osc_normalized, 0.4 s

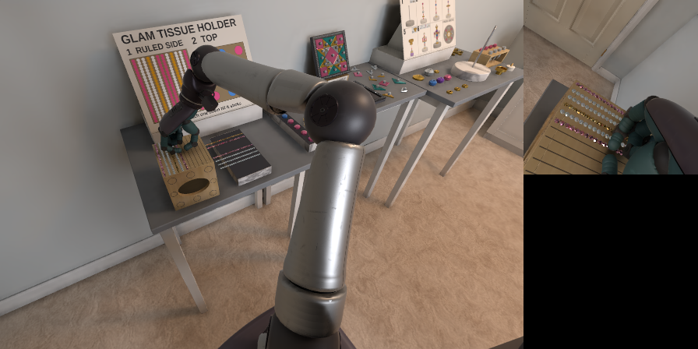R 571 -1 132, -1 -5 -100, 20 98 -6, 0, tips 18 36 106, 18 58 108, 7 43 72, -10 40 65, -21 39 59. Base. Camera 10 109 578, 59 -38 -71, -54 -84 0

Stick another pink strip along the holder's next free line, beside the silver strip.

[-0.002, 0.000, -0.035, 0.000, 0.000, 0.000, 1.00, 0.000, 0.000, 0.000, 0.000, 0.000, 0.000, 0.000, 0.000, 0.010, 0.000, 0.000, 0.000, 0.000, 0.000, 0.000, 0.000, 0.000, 0.000]
